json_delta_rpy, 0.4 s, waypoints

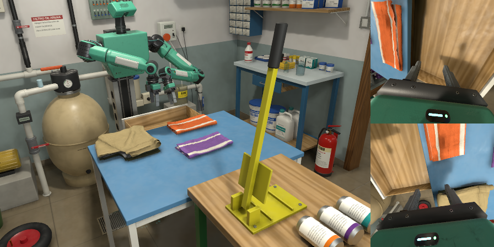R 657 -41 996, -1 0 -100, 100 -3 -1, 65. L 476 167 898, 44 1 -90, -90 2 -44, 59. Base. Camera 2196 -672 1586, -80 43 -41, 49 87 -5

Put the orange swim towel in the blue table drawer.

{"right": {"position": {"x": 40.1, "y": 48.3, "z": -30.5}, "rotation": {"roll": 0.0, "pitch": -0.1, "yaw": 0.0}}, "left": {"position": {"x": 119.2, "y": 48.8, "z": 32.1}, "rotation": {"roll": 0.1, "pitch": 15.5, "yaw": 0.4}, "grip": 0.58}}
